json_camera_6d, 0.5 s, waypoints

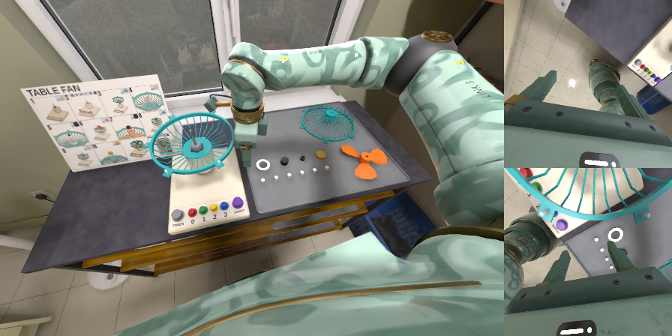R -11 -45 468, -1 58 81, 6 -81 58, 70. L -468 88 149, 1 58 82, 82 -47 33, 110. Base. Head -18 55. Camera 558, 0 -58 -82
{"right": {"position": [-0.011, -0.045, 0.468], "rotation": [-0.998, -0.051, 0.026, 0.056, -0.812, 0.581], "gripper": 0.070}, "left": {"position": [-0.468, 0.088, 0.149], "rotation": [-0.571, -0.668, 0.477, 0.821, -0.470, 0.325], "gripper": 0.110}, "base": [0.000, 0.000, 0.000], "head": [-0.321, 0.956]}

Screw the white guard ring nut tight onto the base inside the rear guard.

{"right": {"position": [0.041, -0.058, 0.597], "rotation": [-0.901, -0.358, 0.245, 0.433, -0.737, 0.518], "gripper": 0.070}, "left": {"position": [-0.468, 0.088, 0.149], "rotation": [-0.571, -0.667, 0.478, 0.821, -0.469, 0.326], "gripper": 0.110}, "base": [0.000, 0.000, 0.000], "head": [-0.320, 0.956]}
